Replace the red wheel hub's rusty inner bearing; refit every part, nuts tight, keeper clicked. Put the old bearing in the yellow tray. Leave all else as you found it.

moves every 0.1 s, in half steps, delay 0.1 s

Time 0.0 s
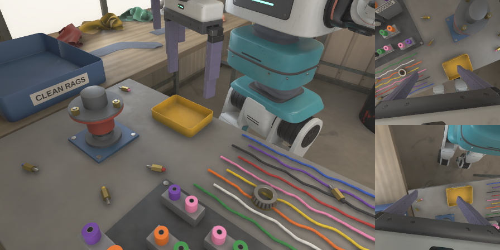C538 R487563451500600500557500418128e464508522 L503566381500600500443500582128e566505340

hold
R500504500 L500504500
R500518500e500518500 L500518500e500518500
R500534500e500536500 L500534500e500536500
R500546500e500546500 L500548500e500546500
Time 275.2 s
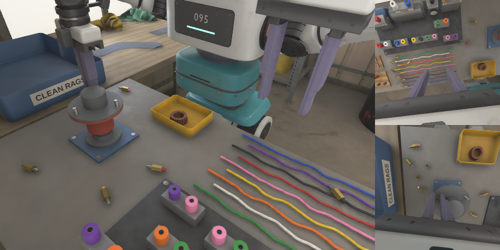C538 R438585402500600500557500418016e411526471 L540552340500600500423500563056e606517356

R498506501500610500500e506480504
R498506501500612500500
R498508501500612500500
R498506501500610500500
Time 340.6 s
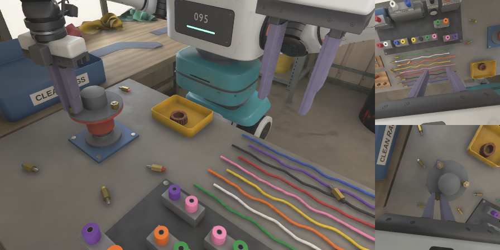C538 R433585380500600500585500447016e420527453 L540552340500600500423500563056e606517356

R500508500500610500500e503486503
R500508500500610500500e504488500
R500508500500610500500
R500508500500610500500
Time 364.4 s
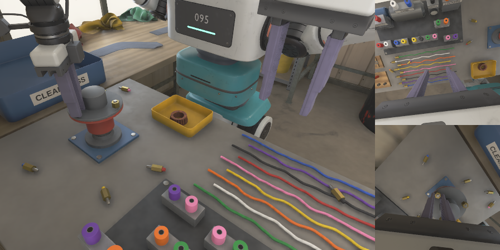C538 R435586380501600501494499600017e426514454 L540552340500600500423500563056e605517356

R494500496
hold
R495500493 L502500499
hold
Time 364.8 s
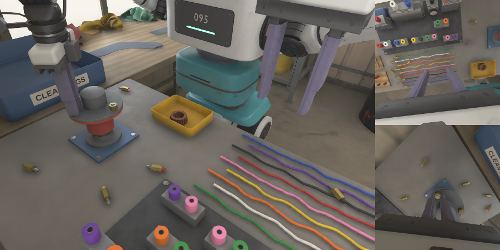C538 R434586380500600501493499600017e425514454 L540552340500600500423500563056e606518356

R495500493 L497502499
R495500493498510501500
R495500493498524501500
R495500493499534503500
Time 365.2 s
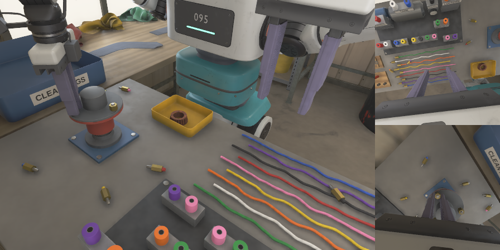C538 R434586380500600501495499600017e425514454 L540552340500600500423500563056e606517356

R497500493499536503500
R498500494498536501500
R499500494498536501500
R500500496498528501500
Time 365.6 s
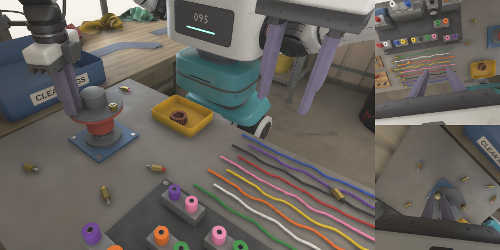C538 R433586380500600500518500598018e426513454 L540552340500600500423500563056e605517356

R500500496498516501500
hold
hold
R500500496500518500500
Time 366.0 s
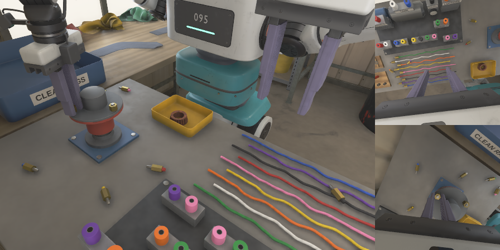C538 R433586380499600500526500596018e426512454 L540552340500600500423500563056e606517356

R500500496500534500500e510488498
R500500496498538501500
R500500496498538501500
R499500498500544500500
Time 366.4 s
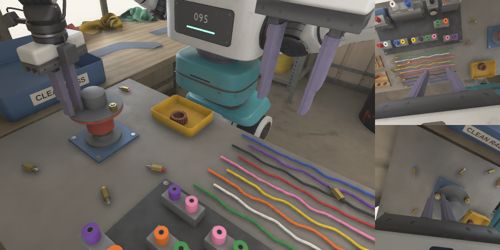C538 R434586380499600500545500589018e428510454 L540552340500600500423500563056e606517356

R499500498500548500500
R499500498498546501500
R500500500498546501500
R500500500500546500500
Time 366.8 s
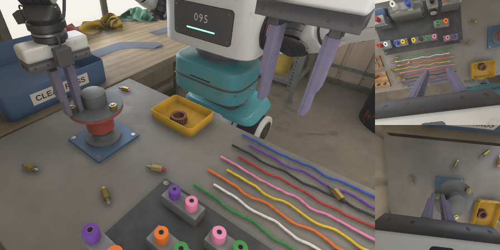C538 R433586379499600500573501568017e429509454 L540552340500600500423500563056e606517356

R503500501500542500500
R504500498499528498500
hold
hold
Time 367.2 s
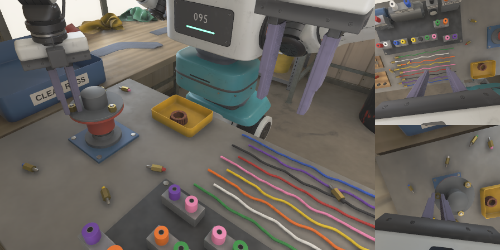C538 R433586380499600501587500549016e430508454 L540552340500600500423500563056e606517356

R502500499500500500500 L502500499
hold
hold
hold
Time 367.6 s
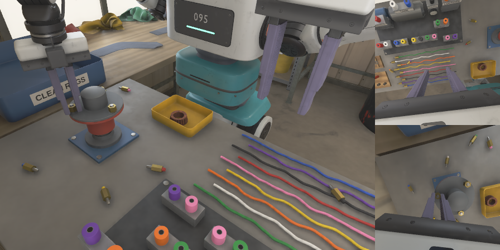C538 R433586380499600501587500550016e430508454 L540552340500600500423500563056e606517356

R500500500500500500500
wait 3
R500500500500500500510
R500500500500500500507
hold
R500500500500502500500
hold
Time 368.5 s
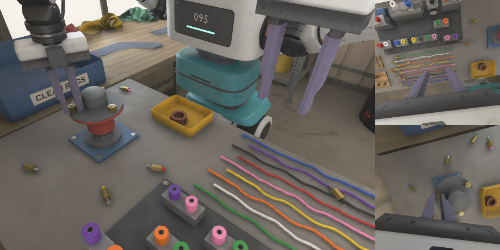C538 R433586380499600501587500550023e430508454 L540552340500600500423500563056e606517356

R501500497497482499500
R504500494497448499500
R505500496499418498500
R503500497500400500500
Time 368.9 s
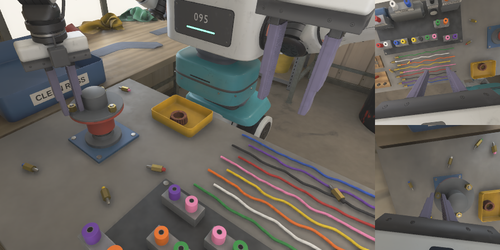C538 R433586380500600500564500577023e428510454 L540552340500600500423500563056e606517356

R499500498500398500500
R494500501501408502500
R482500508499434503477
R472500512497466503500
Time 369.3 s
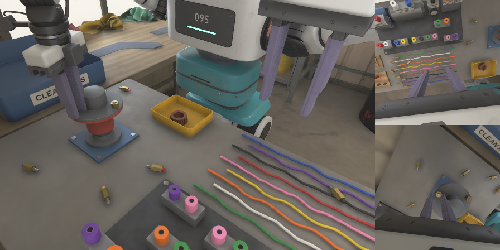C538 R437586378501600501512499599022e427514452 L541553339500600500423500563056e606517356

hold
R466500512 L494498502
R466500512
R465500504
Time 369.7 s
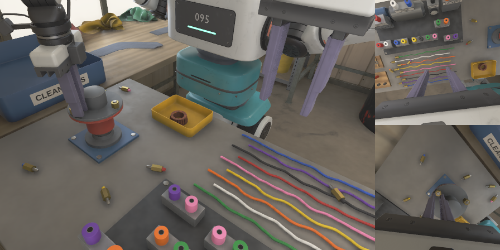C538 R438586379503600501504499600013e426514453 L541552340500600500423500563056e606517356

hold
hold
R465500504498510510500
R465500504498524510500
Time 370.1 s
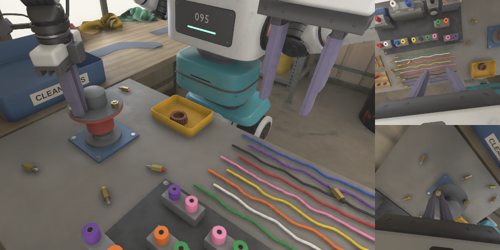C538 R438586379504600501507499600012e426514453 L540552339500600500423500563056e606517356

R467500503498528510500
R468500503498530510500
R472500501498532510500
R474500500499530509500
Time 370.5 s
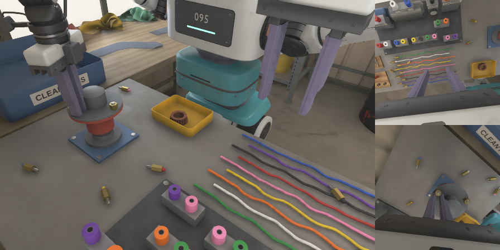C538 R436586380503600500529499596011e426513454 L540552340500600500423500563056e605517356

R478498499499518509500
hold
hold
hold
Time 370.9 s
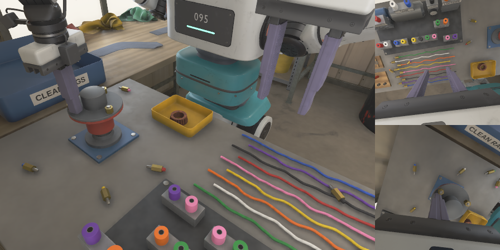C538 R435586380501600501536499593000e427512454 L540552340500600500423500563056e605517356

hold
hold
R500500500500500500500
hold
hold
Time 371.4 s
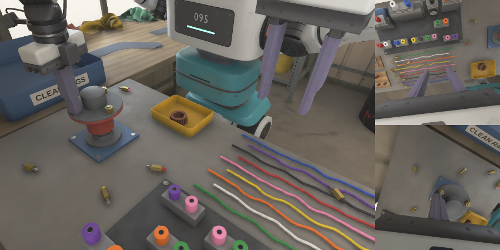C538 R435586380501600500536499593000e427512454 L540552340500600500423500563056e606517356

hold
hold
R498486501
R500470500
R500456500
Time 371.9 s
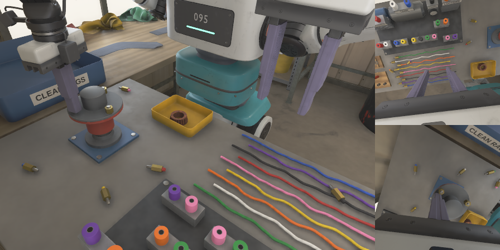C538 R434582380500600500536500593000e427511454 L540552340500600500423500563056e606517356

R500454500498496501500
R496466502500478500500
R493480505500456500526
R492492508500434500500
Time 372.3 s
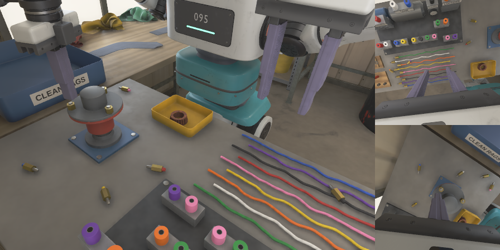C538 R434575380500600500519500598000e428510455 L540552340500600500423500563056e606517356

R493498509500418500500
R491500510501410502500
R491500508500410500500
R491498508500414500500
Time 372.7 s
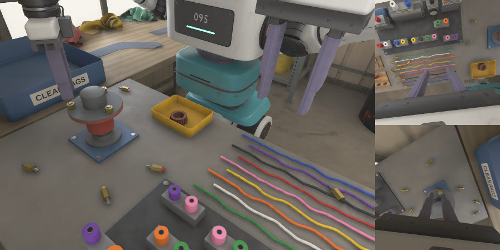C538 R432575382500600500449500586026e424513457 L540552340500600500423500563056e606517356

R491498508500422500500
R494500507500440500500
R497500503500462500500e497500503
R498500501500482500500
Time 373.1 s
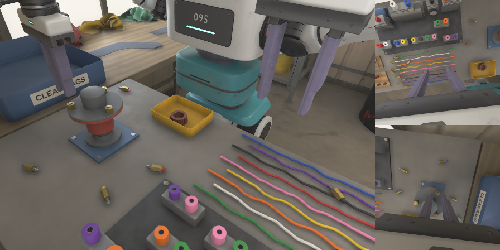C538 R431575384500600500420500560026e422514458 L540552340500600500423500563056e606517356

hold
hold
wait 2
R501514502
R501528502502502499500
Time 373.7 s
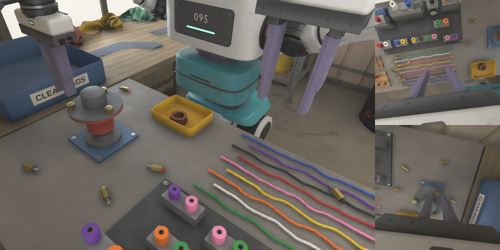C538 R431575383500600500420500560026e422515458 L540552340500600500423500563056e606517356

R498536501
R500540500
R500536500
R500528500
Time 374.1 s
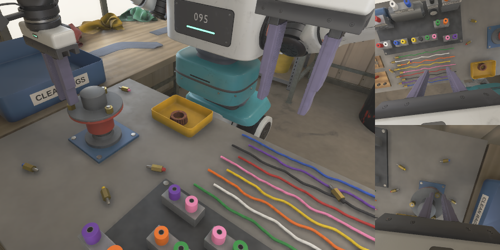C538 R431584384500600501420500560026e421518458 L540552340500600500423500563056e606517356

R500516500
hold
hold
R500500500500500500474
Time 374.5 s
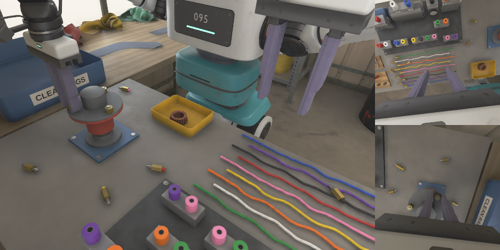C538 R431586384500600501420500560026e420519458 L540552340500600500423500563056e606517356

hold
hold
hold
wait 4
R500500500500514500500
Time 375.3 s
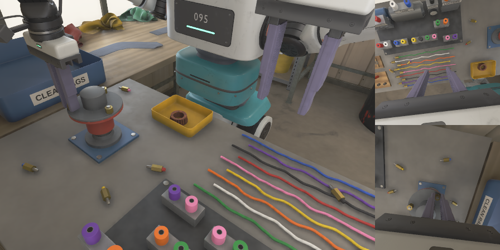C538 R431586384500600501420500560016e420519458 L540552340500600500423500563056e606517356

R500500500500528500500
R499500498498534501500
R500500496498536501500
R501500493498536501500
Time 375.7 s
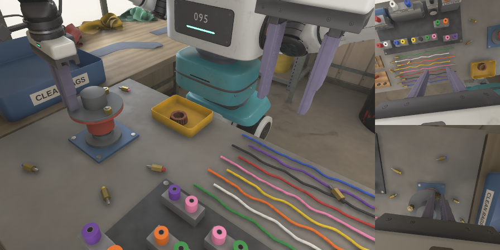C538 R430586385500600501432499573016e420518458 L540552340500600500423500563056e606517356

R503500492498534501500
R503500492498524501500
hold
hold
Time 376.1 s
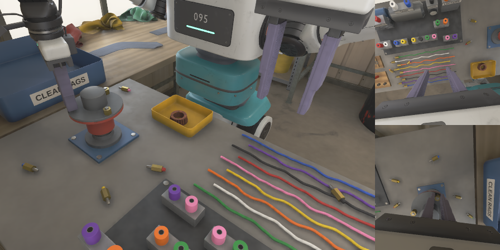C538 R430586385500600501446499584018e421517458 L540552340500600500423500563056e606517356

R502500499500500500500
hold
hold
R501500497
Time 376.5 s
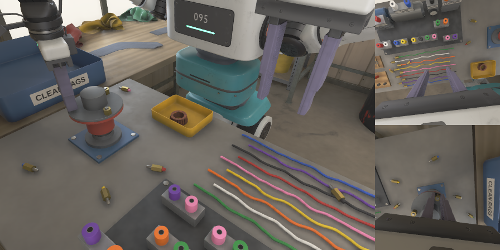C538 R430586385500600501446499584017e420517458 L540552340500600500423500563056e606517356

R500500500
hold
hold
hold
R500500500500500500510
R500500500500500500506
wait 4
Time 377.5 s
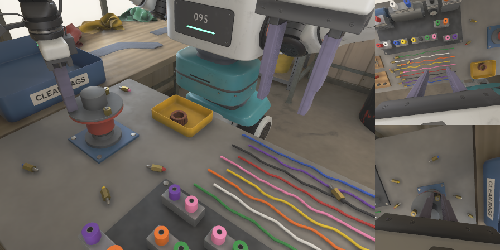C538 R430586385500600501446499584023e420517458 L540552340500600500423500563056e606517356

hold
R501492497500502500500
R504478494499504498500
R505456496
R502436499498500501540
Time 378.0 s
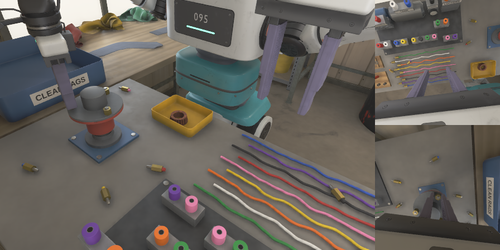C538 R430579384501600500447500585023e421516458 L540552340500600500423500563056e606517356

R501436517499500503540
R499452538500500500540
R498466562502500499540
R500474585502500499522
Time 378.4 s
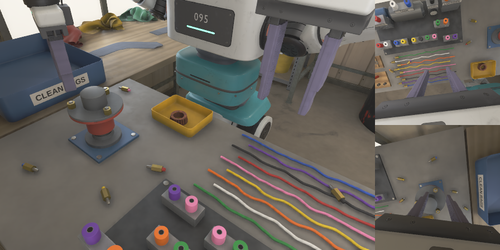C538 R431570392500600500447500585063e420511465 L540552340500600500423500563056e606517356

R499476598
R498476601
R498478601502498499500
R500478600e486500593
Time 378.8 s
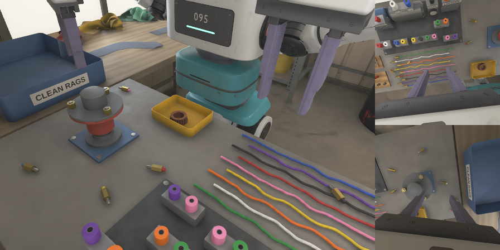C538 R431565413500600500447500585080e415510486 L540552340500600500423500563056e606517356

R499478598
R498478592
R499482572
R500488550
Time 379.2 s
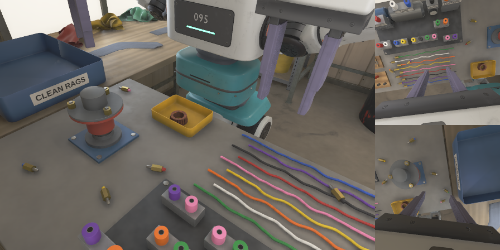C538 R431560434500600500447500585080e413512503 L540552340500600500423500563056e606517356

R501494528
R500498511
hold
R499500498500500500500
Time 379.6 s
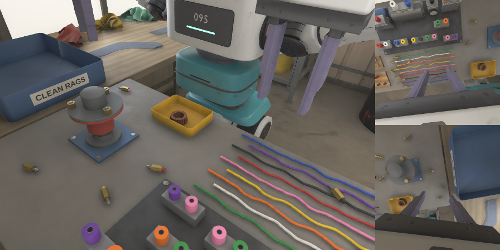C538 R431559436500600500447500585080e413513506 L540552340500600500423500563056e606517356

hold
hold
hold
hold
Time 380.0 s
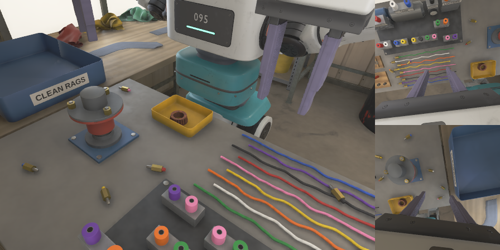C538 R431559436500600500447500585080e413512506 L540552340500600500423500563056e606517356

hold
hold
hold
hold
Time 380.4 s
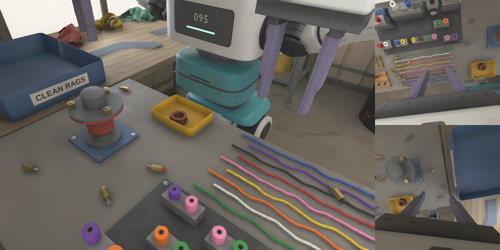C538 R431559436500600500447500585080e413512506 L540552340500600500423500563056e606517356

done
